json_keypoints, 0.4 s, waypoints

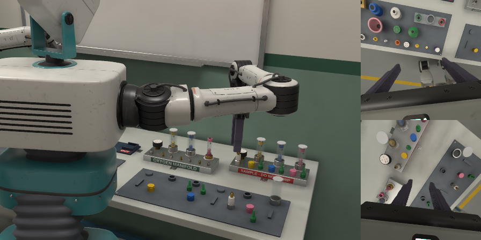R 421 -465 909, 1 0 -100, -100 -9 -1, 52. L 366 141 1008, 0 0 -100, 0 -100 0, 128. Base. Camera -821 -373 1435, 94 8 -34, 9 -100 3
{"right": {"points": [420.5, -464.9, 1028.9, 457.2, -461.4, 909.1, 385.6, -468.2, 908.6]}, "left": {"points": [366.3, 141.5, 1127.8, 366.2, 67.4, 1007.8, 366.2, 215.4, 1007.7]}, "base": [0.0, 0.0, 0.000]}

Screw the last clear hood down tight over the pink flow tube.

{"right": {"points": [332.1, -557.8, 1024.0, 362.7, -537.4, 904.2, 302.7, -577.0, 903.8]}, "left": {"points": [366.2, 141.5, 1127.8, 366.2, 67.5, 1007.8, 366.1, 215.5, 1007.8]}, "base": [-0.1, 0.0, 0.000]}
